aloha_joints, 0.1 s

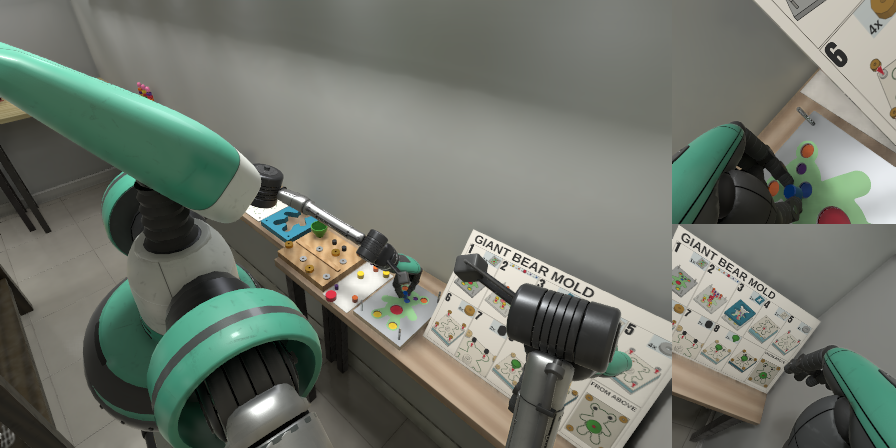R joints 2 66 46 128 79 -106 20, 338 -401 369, 0 0 -100, 100 0 0, 96, tips 15 -12 123, 21 106 124, 4 106 125, -13 107 122, -28 104 102. L joints 72 28 -93 96 34 -67 76, 511 14 49, 0 0 -100, -100 9 0, 4, tips 15 -33 124, 16 -58 126, 7 -45 65, -10 -41 58, -22 -41 53. Torso joints 347. Base. Camera -12 -479 810, 42 68 -60, 83 -55 -3
[1.255, 0.486, -1.632, 1.673, 0.599, -1.163, 1.326, 0.04, 0.015, -0.033, 0.124, 0.016, -0.058, 0.126, 0.007, -0.045, 0.065, -0.010, -0.041, 0.058, -0.022, -0.041, 0.053, 0.027, 1.151, 0.808, 2.232, 1.370, -1.854, 0.349, 1.00, 0.015, -0.012, 0.123, 0.021, 0.106, 0.124, 0.004, 0.106, 0.125, -0.013, 0.107, 0.122, -0.028, 0.104, 0.102, 0.347, 0.000, 0.000, 0.000]

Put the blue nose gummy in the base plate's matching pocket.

[1.245, 0.463, -1.633, 1.645, 0.585, -1.153, 1.331, 0.01, 0.016, -0.040, 0.122, 0.017, -0.051, 0.123, 0.007, -0.045, 0.065, -0.011, -0.042, 0.057, -0.021, -0.041, 0.053, 0.028, 1.151, 0.809, 2.233, 1.371, -1.855, 0.350, 1.00, 0.015, -0.012, 0.123, 0.021, 0.106, 0.124, 0.004, 0.106, 0.125, -0.013, 0.107, 0.122, -0.028, 0.104, 0.102, 0.347, 0.000, 0.000, 0.000]
